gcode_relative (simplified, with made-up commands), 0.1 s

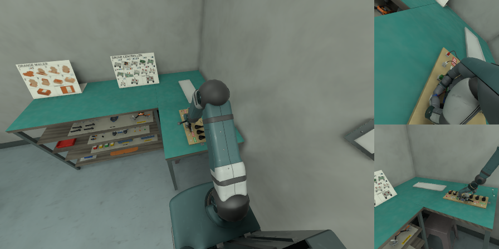R 635 3 10, 2 5 -100, 100 -9 2, 0, tips 18 36 106, 19 55 108, 6 43 69. Base. Head -14 49. Camera 16 154 746, 64 -16 -75, -25 -97 0

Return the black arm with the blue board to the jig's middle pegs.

G91 G1 X0.3 Y0.1 Z3.0
